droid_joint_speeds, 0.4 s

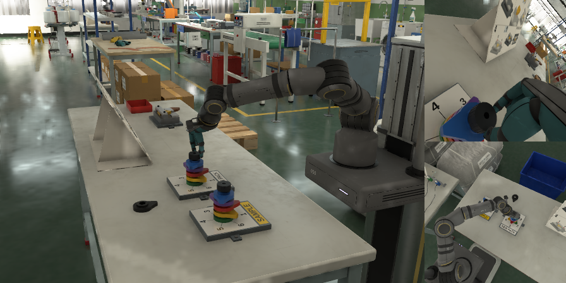R joints -38 56 -68 87 20 53 65, 536 -145 112, 0 2 -100, 8 -100 -2, 8, tips 6 24 103, 13 53 104, 6 38 52. Torso joints 513. Base. Camera 941 1054 585, -34 -88 -32, -93 35 0

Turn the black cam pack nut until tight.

[0.21, 0.18, -0.01, -0.42, 0.05, 0.52, 0.47, 1.00, -0.019, 0.008, 0.000, 0.002, -0.008, -0.001, 0.000, 0.000, 0.000, 0.000, 0.000, 0.000, 0.002]
